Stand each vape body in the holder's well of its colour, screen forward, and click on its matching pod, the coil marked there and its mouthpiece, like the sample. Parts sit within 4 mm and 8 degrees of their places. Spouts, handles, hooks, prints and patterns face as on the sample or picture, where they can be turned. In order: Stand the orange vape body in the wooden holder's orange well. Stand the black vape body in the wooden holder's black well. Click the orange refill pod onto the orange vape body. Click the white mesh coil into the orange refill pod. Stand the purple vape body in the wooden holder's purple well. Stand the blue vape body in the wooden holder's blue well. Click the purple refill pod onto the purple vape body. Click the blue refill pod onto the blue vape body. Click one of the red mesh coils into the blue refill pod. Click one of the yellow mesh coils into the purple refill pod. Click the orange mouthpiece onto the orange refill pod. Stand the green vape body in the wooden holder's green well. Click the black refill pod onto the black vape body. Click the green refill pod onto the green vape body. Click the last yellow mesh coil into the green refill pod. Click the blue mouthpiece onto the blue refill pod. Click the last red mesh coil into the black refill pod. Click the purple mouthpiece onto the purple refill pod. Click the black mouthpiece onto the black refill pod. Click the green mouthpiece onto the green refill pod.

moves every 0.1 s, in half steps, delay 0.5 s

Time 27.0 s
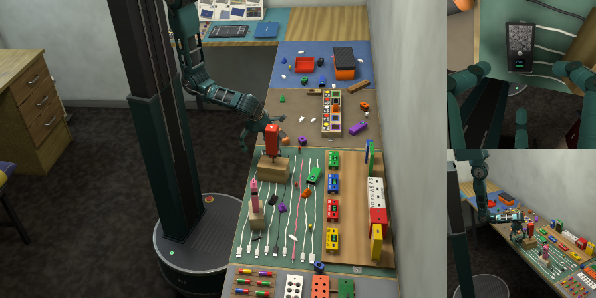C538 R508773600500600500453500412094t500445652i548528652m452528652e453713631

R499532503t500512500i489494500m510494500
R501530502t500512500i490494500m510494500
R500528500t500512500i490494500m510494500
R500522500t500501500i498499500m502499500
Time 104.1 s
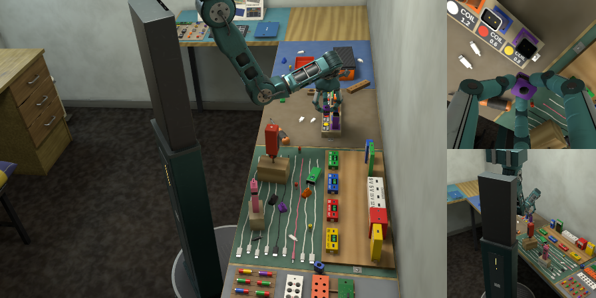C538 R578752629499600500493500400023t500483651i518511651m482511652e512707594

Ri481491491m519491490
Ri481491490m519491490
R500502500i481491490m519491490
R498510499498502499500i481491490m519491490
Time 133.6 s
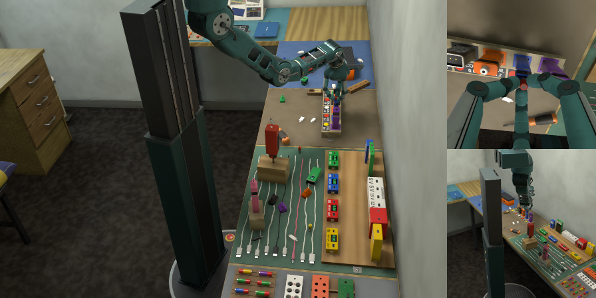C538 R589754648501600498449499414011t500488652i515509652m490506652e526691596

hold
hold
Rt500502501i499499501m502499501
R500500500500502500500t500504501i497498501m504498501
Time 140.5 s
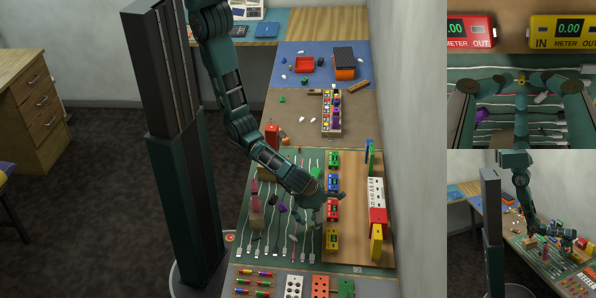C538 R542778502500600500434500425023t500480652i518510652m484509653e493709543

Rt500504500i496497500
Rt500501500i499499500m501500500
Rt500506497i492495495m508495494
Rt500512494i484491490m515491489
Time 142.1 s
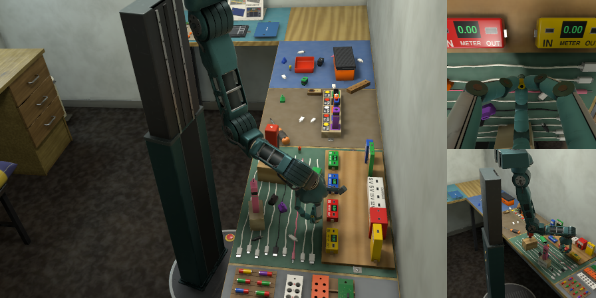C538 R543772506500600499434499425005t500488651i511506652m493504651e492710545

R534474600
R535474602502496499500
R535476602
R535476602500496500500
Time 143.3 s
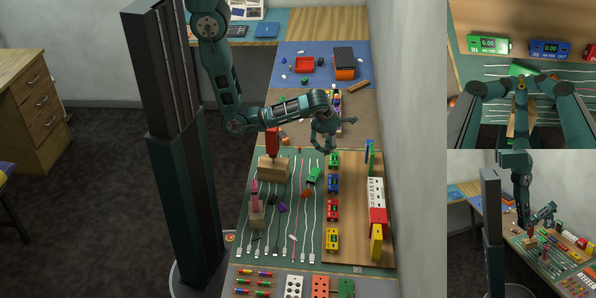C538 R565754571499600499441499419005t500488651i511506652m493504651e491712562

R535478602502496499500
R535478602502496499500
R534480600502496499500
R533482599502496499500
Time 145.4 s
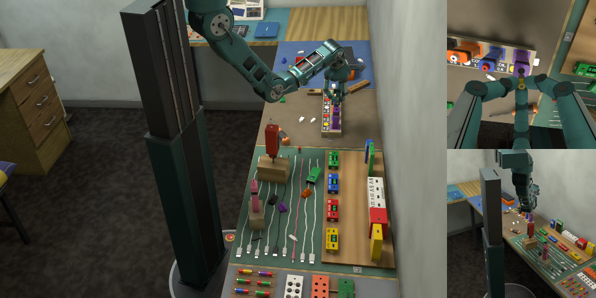C538 R585747632503600499448501414005t500488651i511506652m493504651e518700585

R499516498i481487487
R500508500i481487486
Ri481487486
Ri481487486
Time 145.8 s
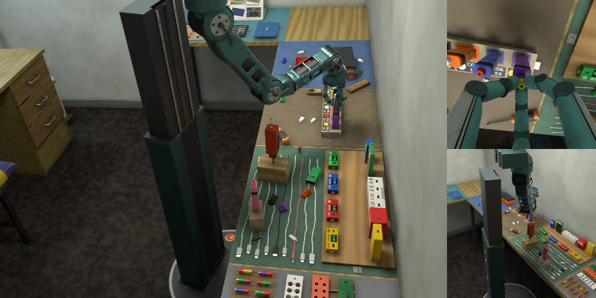C538 R585752632504600498448501414005t500488651i511506652m493504651e517701585

R500500500i481487487
Ri481487487
Rt500511494i486490490m512493492
Rt500504498i495496497m504498497
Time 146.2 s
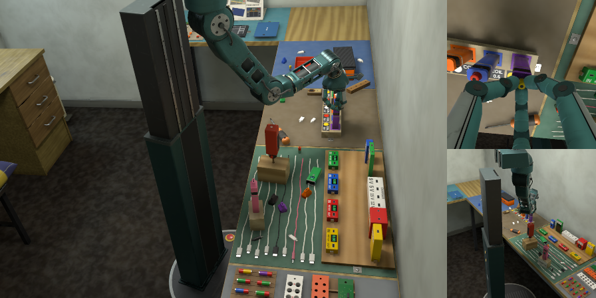C538 R585755632504600498448501414005t500488651i511506652m493504651e517701584

R500498500t500499500i501500500m499500500
Rt500499500
R500498500t500498500i501501500m499501500
R500496500t500498500i501501500m498501500
R502494499t500496500i503502500m496502500
R502488499m497502500
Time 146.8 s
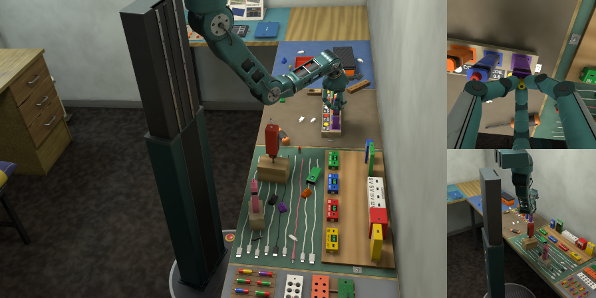C538 R585755632504600498448501414007t500487652i511507652m492504651e517701584

R503482498t500498500m494503500
Rm495503501
Ri501501500
R500500500t500499501
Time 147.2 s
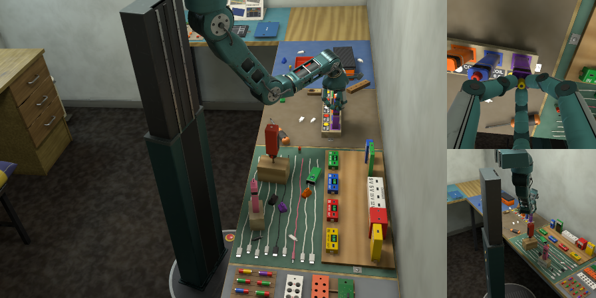C538 R585755632504600498448501414013t500484652i514508652m490506652e517701584

hold
Rt500502500i498499500m502499500
R498498501t500505500i496498500m504498500
Rt500505500
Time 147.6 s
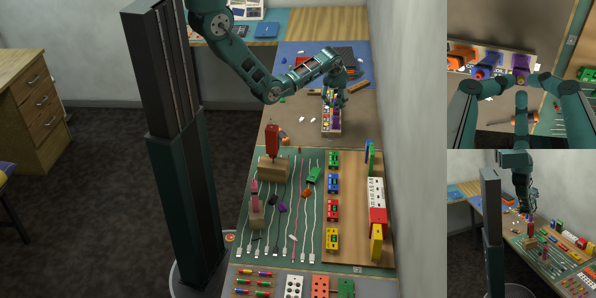C538 R586752632504600498448501414020t500482652i516509652m485509652e517700584

Rt500505500i496497500m504497500
R500502500t500505500i496497500m504497500
Rt500505500i496497500m504497500
R500502500t500505500i495497500m505497500
Rt500505500i495497500m505497500
Rt500505500i495497500m505497500
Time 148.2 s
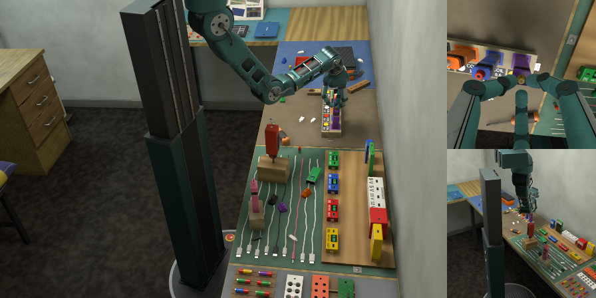C538 R586752632504600498448501414014t500485653i514508652m487508652e517700585

R499508498t500504498i495497497m505497497
R496514498499500503500t500506497i493496496m507496496
R496518498t500506497m507496496
R496522498t500508497i490494495m510494495
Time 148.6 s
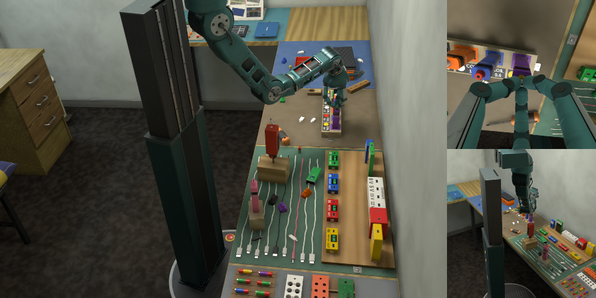C538 R586752632504600498448501414002t500492653i508505653m492505653e517700585

R494528497
R493534495498500504500
R493536495
hold
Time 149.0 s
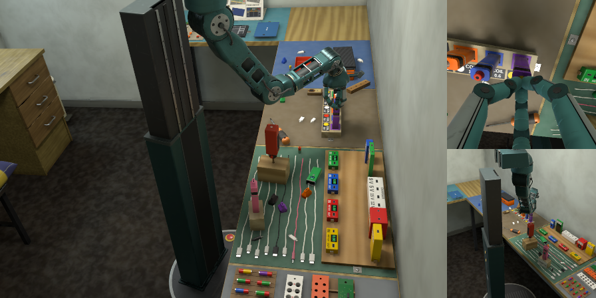C538 R586753632504600498448500414000t500493653i507504653m493504653e518700585

hold
R496516498498500504500t500505497i493496496m507496495
R500498500498500501500t500496498i501501498m499501497
R500486500500500500500t500487499i510506499m489506499
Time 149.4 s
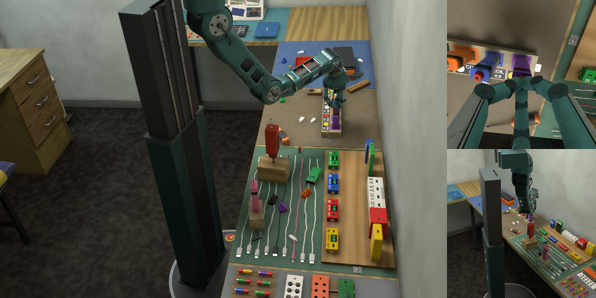C538 R586754632505600499448502415000t500493653i507504653m493504653e517700585

R497476495t500484500i513508500m486508500
R487470473502502499500
R477472451502504499500
R467484426501506502500
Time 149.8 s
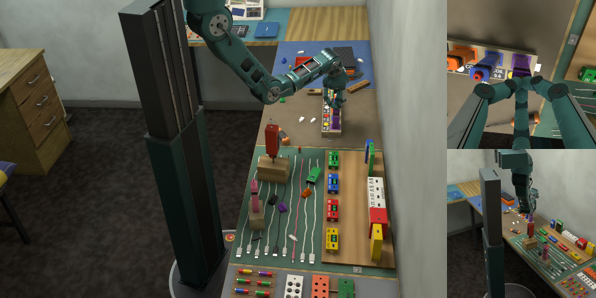C538 R586753632505600498448501415000t500492652i507504653m493504653e517701585

R460500410501508502500
R458514402501510502500
R455522401499510503500
R455526401499508503500
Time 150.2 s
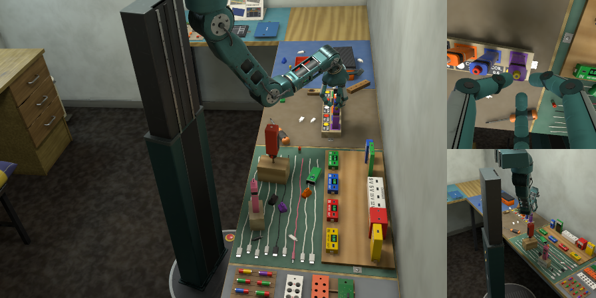C538 R584749628505600499447502415028t500477652i519511652m481511652e516702583

R455528401499508503500
R456530403499508503500
R456532403499508503500
R456532403499508503500
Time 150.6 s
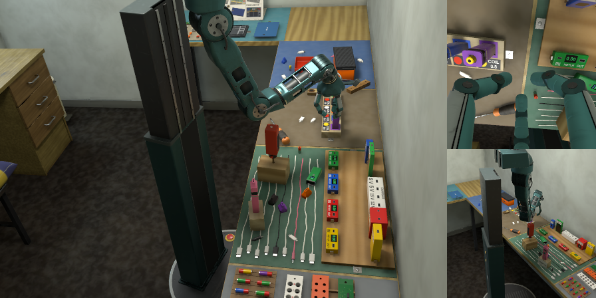C538 R576749610504600500442503418031t500476652i520512653m479512653e505708573

R457532405499508503500
R457532405499510503500
R456534403499510503500
R457534405498508501500
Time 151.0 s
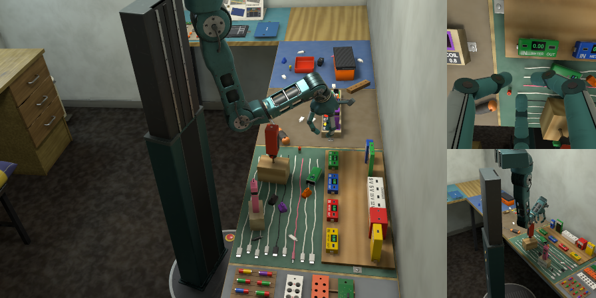C538 R567755589503600500438502422031t500476652i520512653m479512653e492712565

R458536409498508501500
R462534418499508503500
R470532432499506503500
R482526455
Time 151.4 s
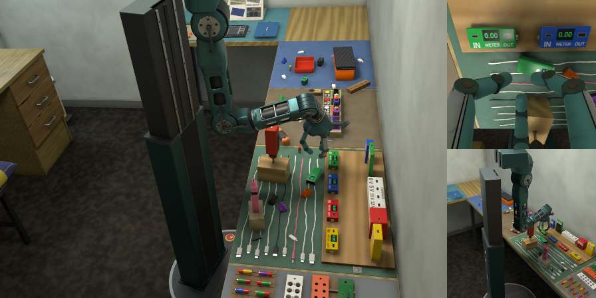C538 R557762569501600501433501426031t500476652i520512653m479512653e481713562

R489520476498502501500
R495512491
R499504498
hold
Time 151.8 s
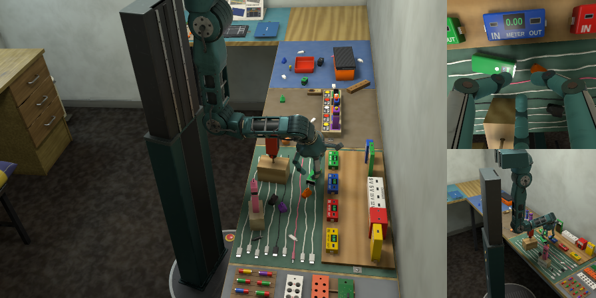C538 R548770549500600501428501430031t500476652i520512653m479512653e476713564

hold
R502514499
R502530499498502501500
R500538500
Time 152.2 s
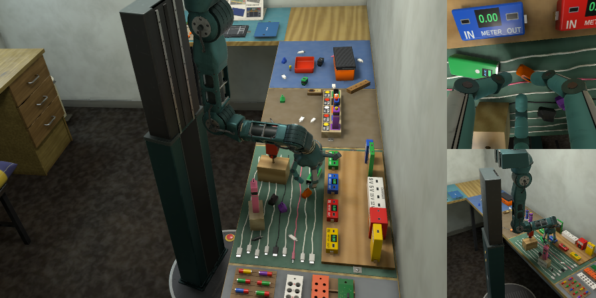C538 R547773546500600500428500431031t500476652i520512653m479512653e476713564

R500538500
R500534500
R500528500
R500518500
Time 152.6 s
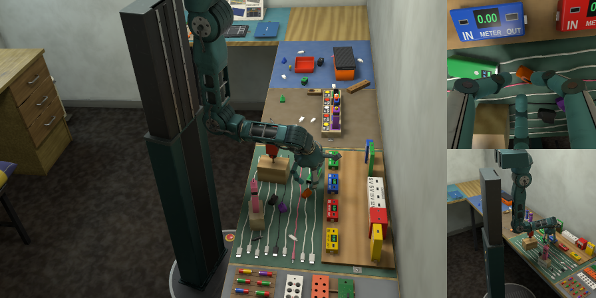C538 R547776546500600500427500431031t500476652i520512653m479512653e476713564

R500508500
R500502500
hold
hold
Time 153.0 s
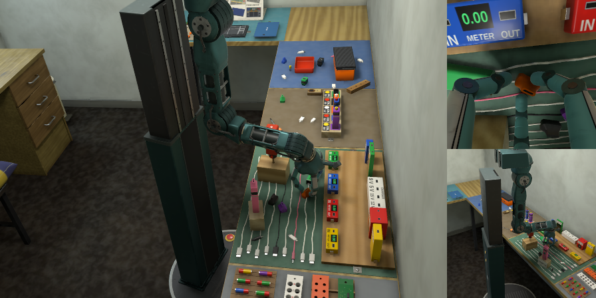C538 R547782546499600500427499432031t500476652i520512653m479512653e477713564

Rt500505500i495497500m505497500
hold
Rt500505500i495497500m505497500
Rt500503500i498499500
Rt500503498i495497497m505497497
Rt500505497i491495495m509495495
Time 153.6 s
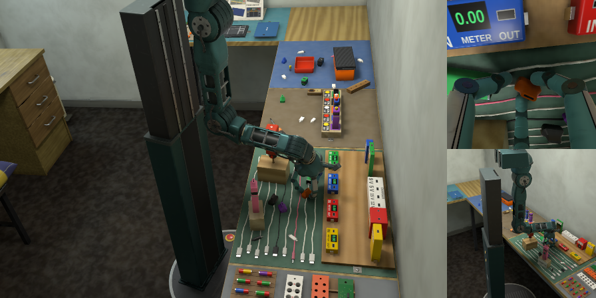C538 R547784546499600499427499432031t500476652i520512653m479512653e477713564

Rt500506497i489493494m511493494
hold
hold
hold
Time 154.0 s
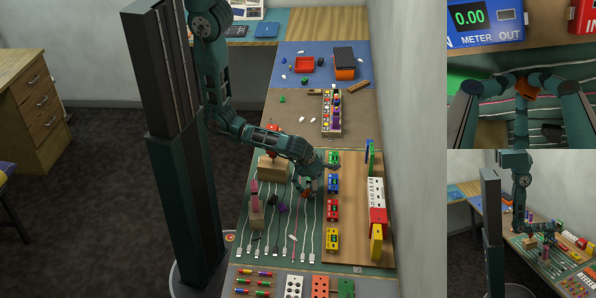C538 R547784546499600499427499432022t500482652i517510653m483510653e477713564

R500492500
R500480500
R503462501501500497500
R509450504501500493500i489494494
R525444516501500490500
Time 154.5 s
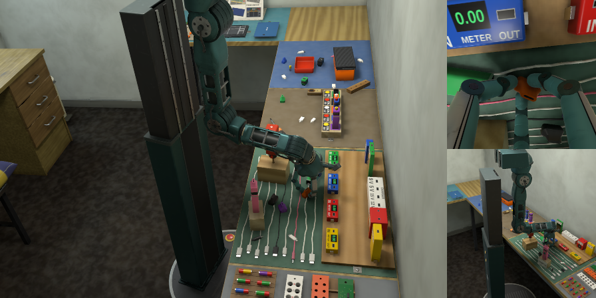C538 R547784546499600499427499432018t500485651i516509652m484509652e477713564

R538444531500498488500
R551444545501498486500
R556444553502498483500
R559446556501500481500
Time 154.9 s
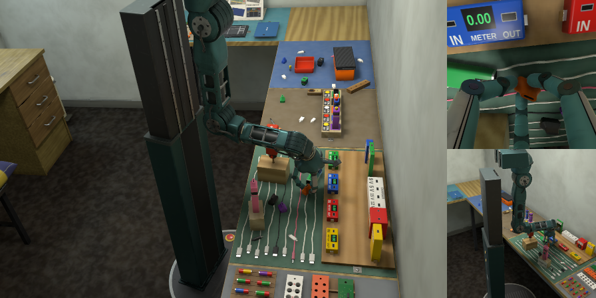C538 R548778546501600500427500432018t500485651i516509652m484509652e476713564

R558448554501500481500i489495495m511494494
R551454549502498483500i489495495
R542464541502498487500
R527476528501500490500i489495495
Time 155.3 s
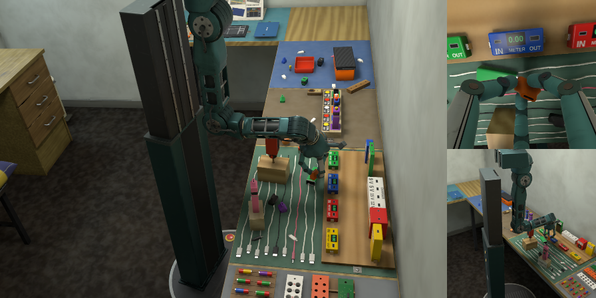C538 R556766553510599500428507431018t500485651i516509652m484509652e475713564

R516486516i489495495m511495495
R507494508501500497500i489495495m511495495
R504496502i489495495m511495495
Ri489495495m511495495
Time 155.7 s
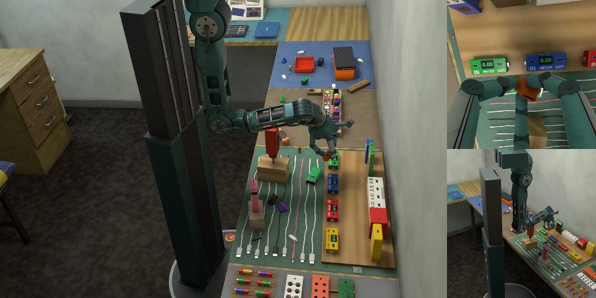C538 R568756564522597500430516430018t500485651i516509652m484509652e478713563

Ri489495495m511495495
Ri489495494
Ri489495494 B501500507
Ri489495495m511495495 B503500519
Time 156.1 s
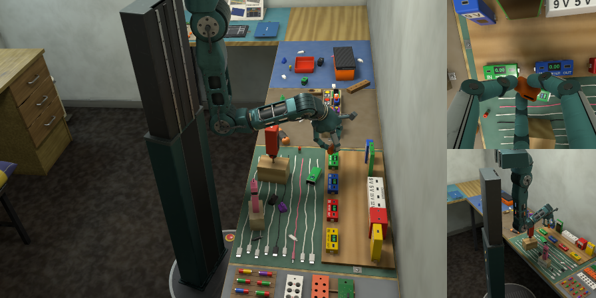C538 R571753567526597501431519431018t500485651i516509652m484509652e480713562

Ri489495495m511495495 B505500534
R501502502i489495495m511495495 B507500547
Ri489495495m511495495 B508500558
Ri489495495m511495495 B510501566
Ri489495495m511495495 B511501573
Ri488495495m511495495 B511501576
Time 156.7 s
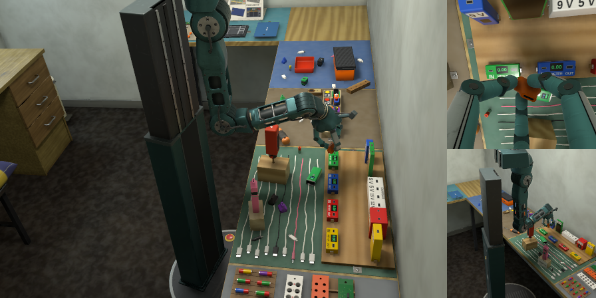C538 R572753569526597502432519429018t500485651i516509652m484509652e480713563

R501500502500498500500i488495495m511495495 B511501577
Ri488495495m511495495 B511501575
Ri488495494m511495494 B510501572
Ri488495494m511495494 B509501565
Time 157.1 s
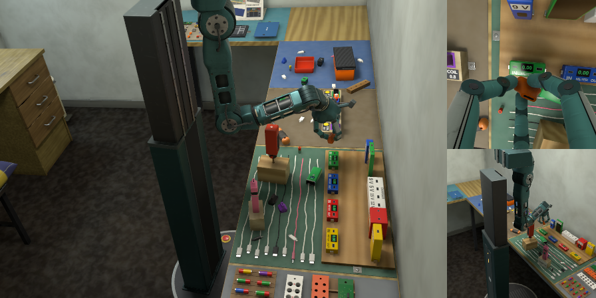C538 R574754586525597506444519419018t500485651i516509652m484509652e484713564

Ri488495494m511495494 B508501555
R500498498i488495494m511495495 B506501543
Ri488496494m511495495 B504500530
Ri488496494m511495495 B502500517
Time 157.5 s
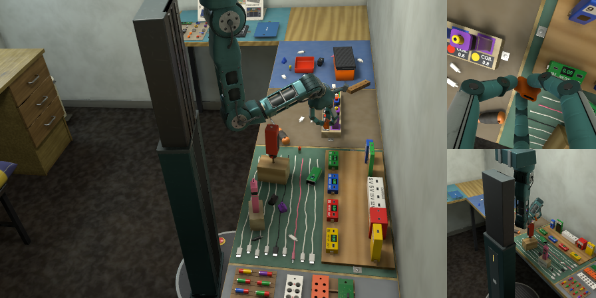C538 R572754612523597512467519408018t500485651i516509652m484509652e491713569

Ri489496495m512495495
R500500498500502500500i489496495m512495495
Ri488496495m512495495
Ri488496495m512495495
